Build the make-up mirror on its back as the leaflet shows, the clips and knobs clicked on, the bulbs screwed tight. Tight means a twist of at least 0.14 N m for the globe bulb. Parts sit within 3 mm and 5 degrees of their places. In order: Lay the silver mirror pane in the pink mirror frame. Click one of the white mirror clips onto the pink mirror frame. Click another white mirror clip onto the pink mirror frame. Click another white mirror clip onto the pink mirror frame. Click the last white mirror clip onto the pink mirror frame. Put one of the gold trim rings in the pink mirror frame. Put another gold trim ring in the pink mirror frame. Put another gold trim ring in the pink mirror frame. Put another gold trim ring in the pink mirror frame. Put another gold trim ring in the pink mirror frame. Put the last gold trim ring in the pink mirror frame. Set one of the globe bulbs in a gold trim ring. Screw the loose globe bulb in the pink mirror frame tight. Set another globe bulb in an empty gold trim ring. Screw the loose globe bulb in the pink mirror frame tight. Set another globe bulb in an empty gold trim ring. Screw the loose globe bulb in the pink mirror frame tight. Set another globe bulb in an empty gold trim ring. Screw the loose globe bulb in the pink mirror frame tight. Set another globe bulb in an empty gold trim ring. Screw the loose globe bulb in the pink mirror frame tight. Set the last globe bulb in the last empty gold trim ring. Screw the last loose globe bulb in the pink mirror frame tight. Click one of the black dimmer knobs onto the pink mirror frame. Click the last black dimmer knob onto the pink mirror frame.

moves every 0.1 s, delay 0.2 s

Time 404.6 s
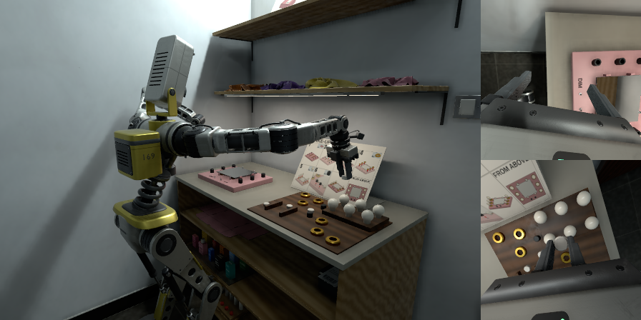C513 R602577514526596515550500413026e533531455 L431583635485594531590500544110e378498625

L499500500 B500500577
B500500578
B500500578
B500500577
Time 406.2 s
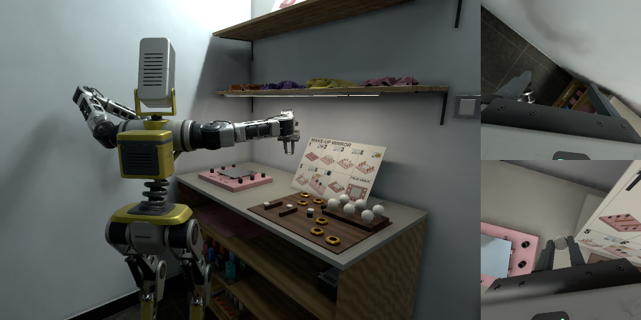C513 R565577624512596527592500460026e544531540 L356583620469594516546500589110e318498578

hold
Re500504499
Re501509502
Re501511502
Re500509500
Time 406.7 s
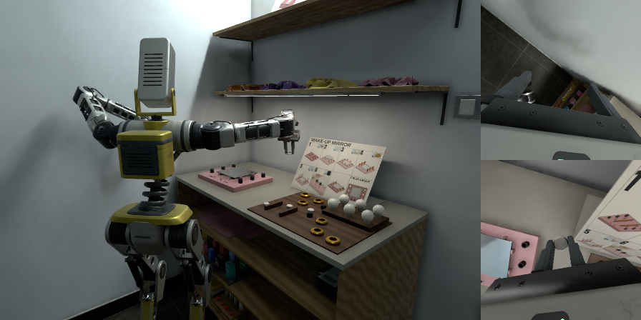C513 R565577624512595527592500460026e544531539 L356583620469594516546500589110e318498578

Re500510501 Le499503499
Re500511502 Le499500499
Re499510502 Le499499500
Re499510502 Le499500500
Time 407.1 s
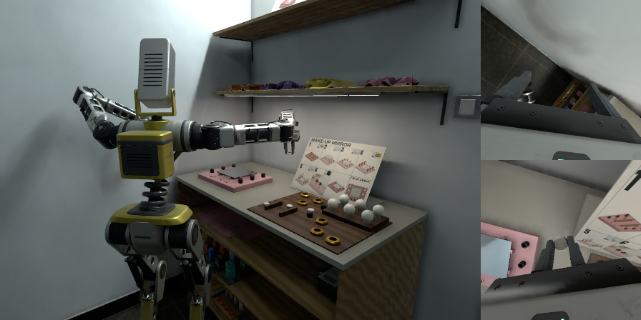C513 R565577624512596527592500460026e544536540 L356583620469594516546500589110e318499578

Re499511503 Le500500500
hold
hold
Re499504501
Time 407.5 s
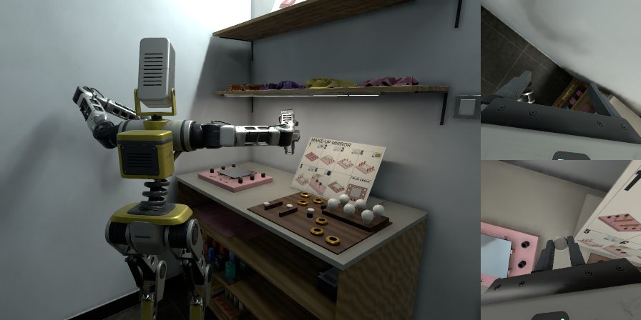C513 R565577624512596527592500460026e544540541 L356583620469594516546500589110e318499578

hold
hold
hold
R494501501
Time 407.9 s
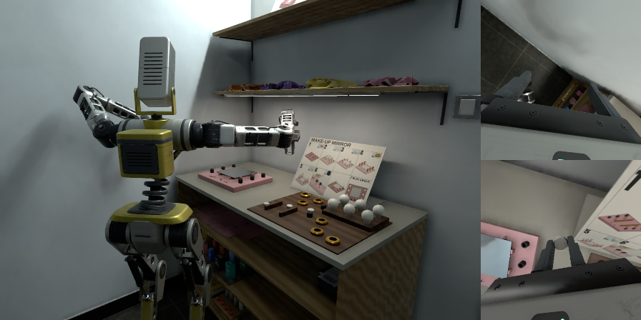C513 R565577624512596527592500460026e543542541 L356583621469594516546500589110e318498579

R485504503
R472507507
R461509510
R452511512
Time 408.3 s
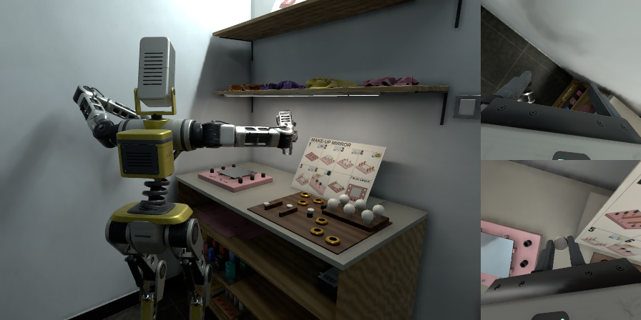C513 R561578625512596527592500460026e543542541 L356583620469594516546500589110e318498579

R448513513
R447513513
R447513513500501501500
R447513513
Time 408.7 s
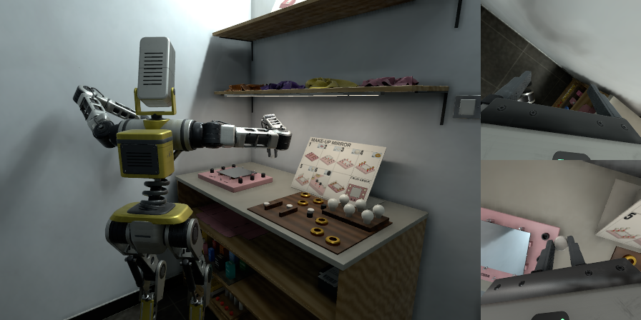C513 R540583630512596527592499460026e542545545 L356583620469594516546500589110e318498579

R447513513e488505525
R447513513
R447512513
R447513513
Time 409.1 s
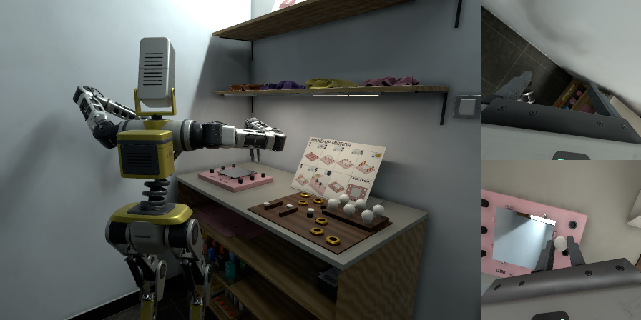C513 R517589636512596527591500459026e538548554 L356583620469594516546500589110e318498579

R447514512
R447513513
R447513513500501500500
R448514513
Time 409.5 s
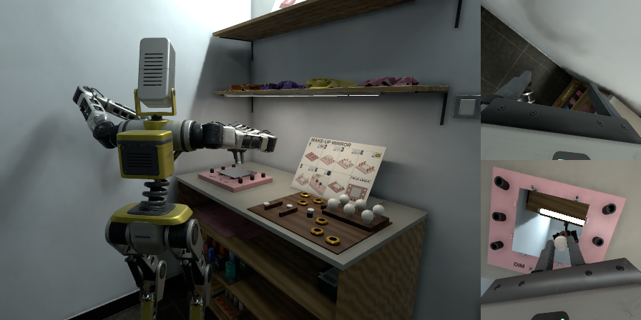C513 R494595641512596527591500459026e529552566 L356583621469594516546500589110e318498578

R451515512
R460514510
R471512507
R485509503
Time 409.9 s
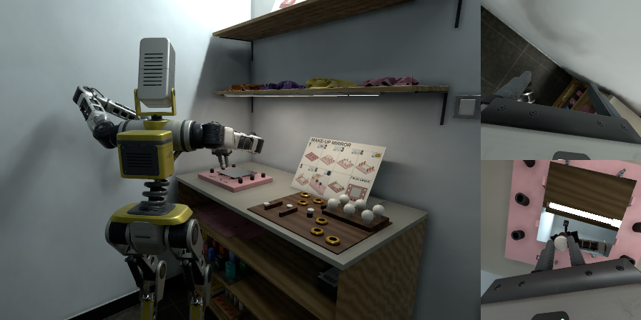C513 R472601646512596526591500458026e515556578 L356583621469594516546500589110e318498578

R496506501
hold
hold
R500500500
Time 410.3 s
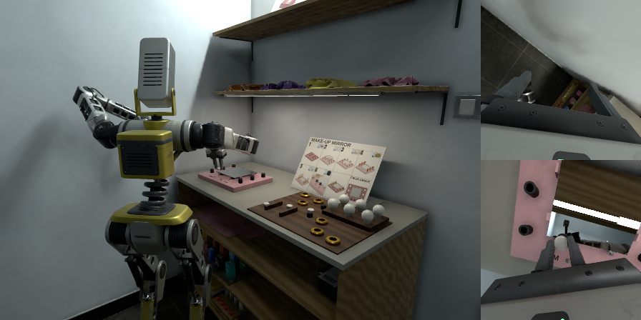C513 R466604648512596526591500458026e509558581 L356583620469594516546500589110e318498578

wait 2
R499502499
R499505499
R499507499
R499508500
R500509500
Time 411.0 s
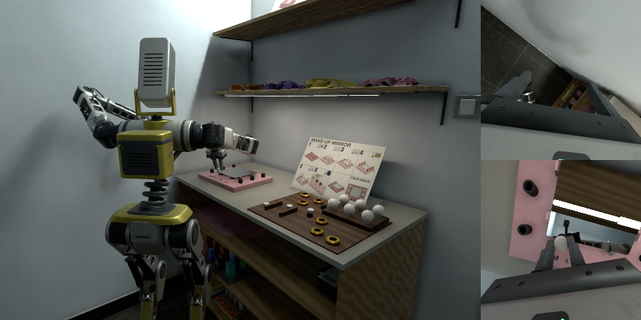C513 R466605647512596527591500458026e509559581 L356583620469594516546500589110e318498578

R500509500
R500513500
R500516500
R501518499499500500500
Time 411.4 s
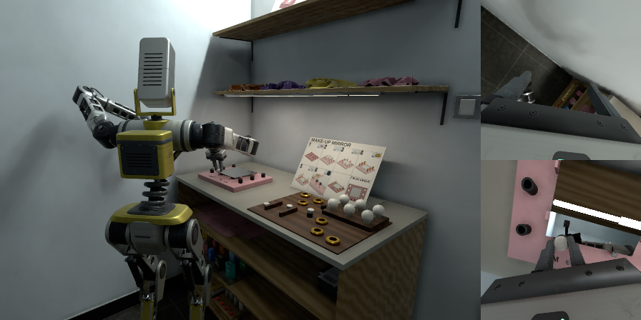C513 R466607647512595527591500458026e509559581 L356582620469594516546500589110e318498578

R501515500
hold
hold
R501510500
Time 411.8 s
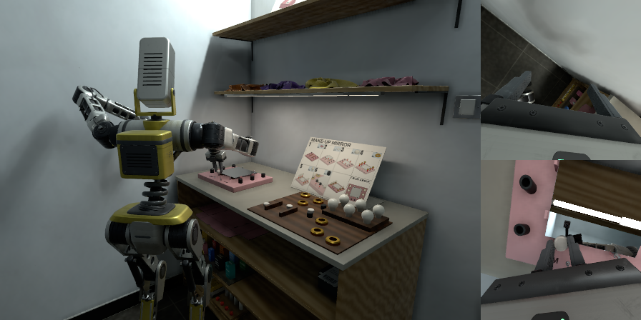C513 R465609647513595528591500458027e509560580 L356582620470594516546500589110e318498578

R501505500
R501500500
R501496500
R500496500
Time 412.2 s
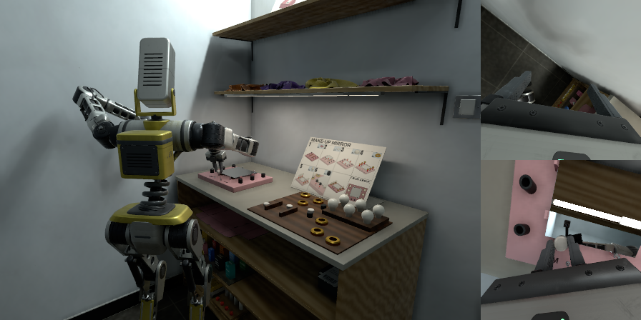C513 R465609647512595527591500458026e509560580 L356583620469594516546500589110e318499578

hold
R500496500
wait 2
R500498500
R500500500500500499514
hold
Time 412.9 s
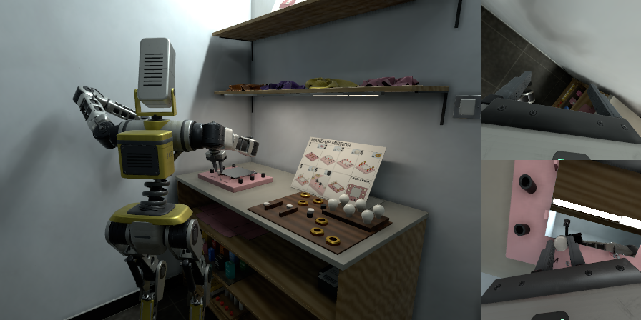C513 R465609647512596527591501458026e509560580 L356583621469594516546500589110e318498578

hold
hold
hold
hold
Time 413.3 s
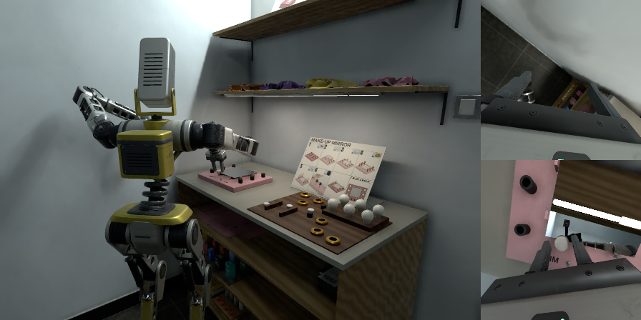C513 R465608647512596527591500458040e509560581 L356583621469594516546500589110e318498578

hold
R502495499500499500500
R504490498500498500500
R509488495501493500500
R514490491502488499500
R521493488503485499500
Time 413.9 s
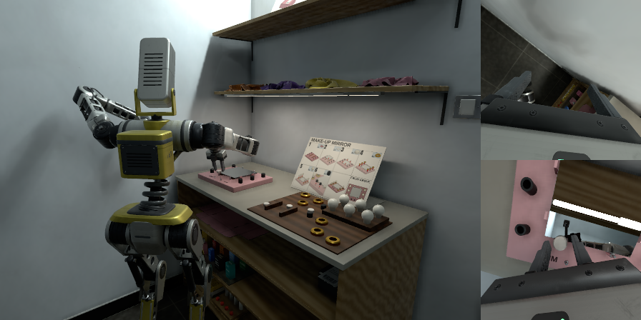C513 R466606647512596527591500459040e510559580 L356583620469594516546500589110e318498578

R526496486503483499500
R529499483502482500500
R531500481502482500500
R534501477503482500500
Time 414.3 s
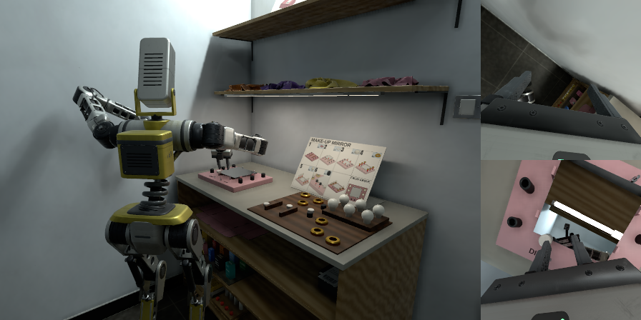C513 R475603642507594533598500480040e521557572 L356583620469594516546500589110e318498578

R536502474503481500500
R538502470502482500500
R538503466502482500500
R537503463502483501500
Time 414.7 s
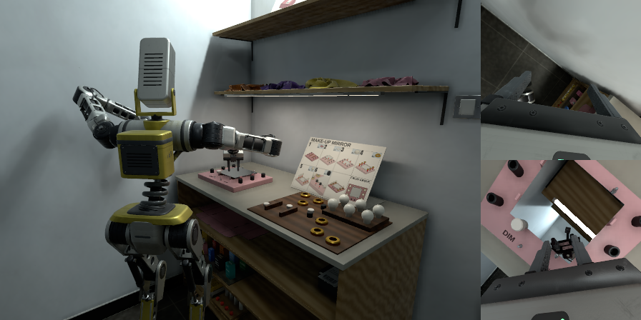C513 R490603633497593537600500508040e535555555 L356583620469594516546500589110e318498578

R536503461502484501500
R533503458502485501500
R531503456502485501500
R528503454502485501500
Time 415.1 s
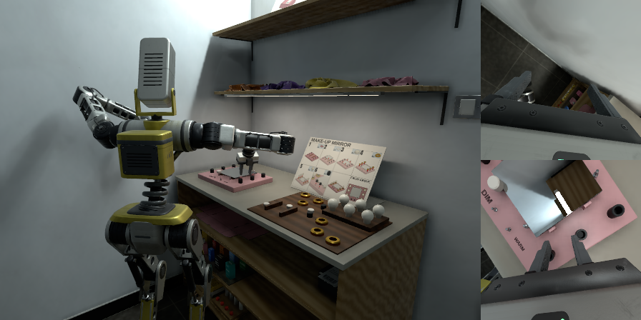C513 R506604617487591539595500533040e545548531 L356583620469594516546500589110e318498578

R525504452502485501500
R521504451502485501500
R518503449502485501500e489475460
R515503448501485502500e487480462
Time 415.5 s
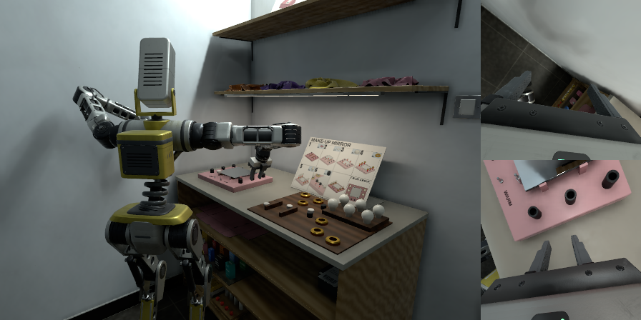C513 R518606597477590538585500553040e546535509 L356583620469594516546500589110e318498578

R511504447502484502500e485483465
R508505446502483502500e484486467
R505504445502482502500e483490469
R502505446501482502500e484493474
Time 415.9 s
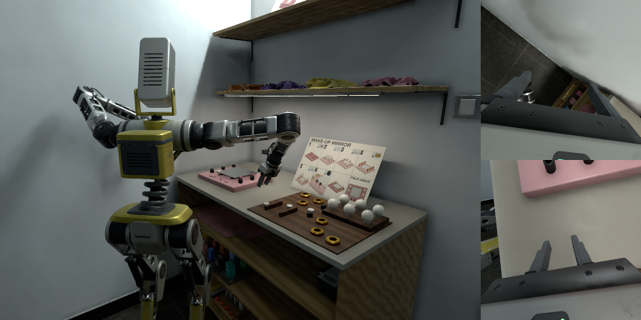C513 R526607575467588534572500570040e541525492 L356583620469594516546500589110e318498578

R499506450501482502500e486496479
R498506460501485502500e490498486
R499506472501489501500e494501492
R499506485500494501500
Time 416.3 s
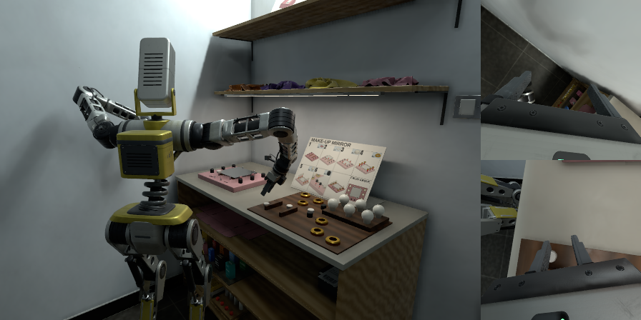C513 R527610551456586526551500586040e534521480 L356583620469594516546500589110e318498578

R500506495
hold
hold
hold
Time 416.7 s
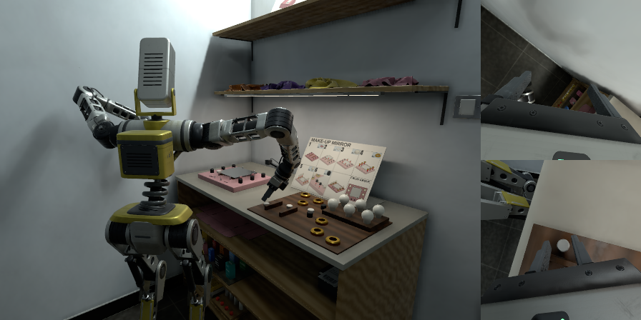C513 R526612544452585522542500591040e532522478 L356583620469594516546500589110e318498578

R501506500500500499497
R502512500
R501513500
R500512500
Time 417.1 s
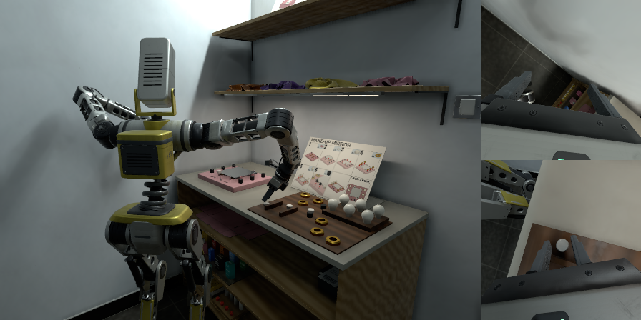C513 R527613544453585522542500591037e533522478 L356583620469594516546500589110e318498578

R500507500
hold
R500500500
R500500500500499500463
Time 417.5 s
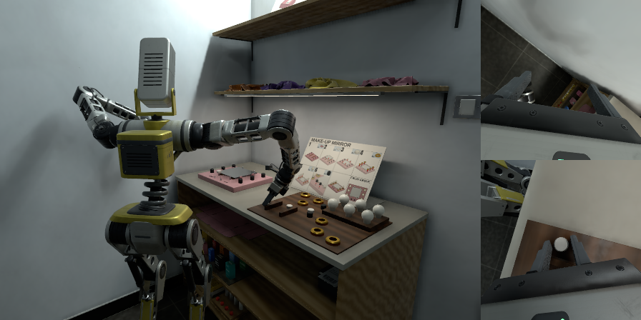C513 R527618544453585522542500591037e534524480 L356583620469594516546500589110e318498578

hold
R500500500500500500500
hold
hold
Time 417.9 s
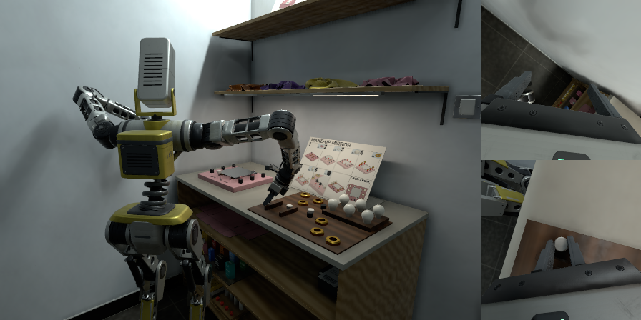C513 R527618544453585522541500591027e535524481 L356583620469594516546500589110e318498578

hold
R499497504500501500500
R498493510500502500500
R496490524500504500500
R493489537500506500500
R490489547500507500500
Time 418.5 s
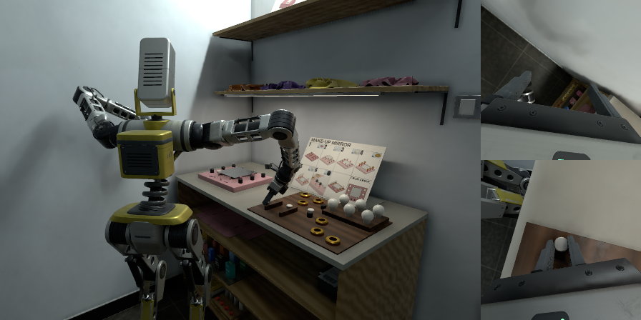C513 R527617546453585523543500590026e535523481 L356583620469594516546500589110e318498578

R490490552500509500500
R490491554500510500500
R489491554500509500500
R489491554501509500500
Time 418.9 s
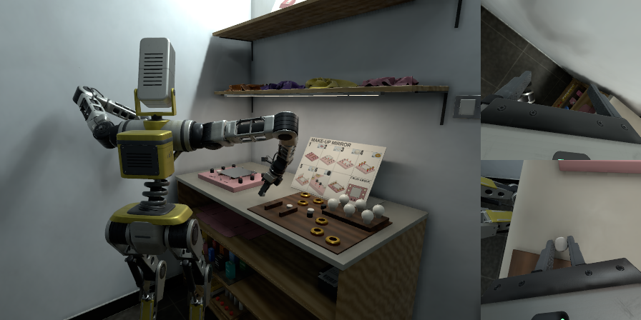C513 R523612565456586527552500585026e540526490 L356583620469594516546500589110e318498578

R490491554501510500500
R490492554500510500500
R490492554500510500500
R490492554500510500500
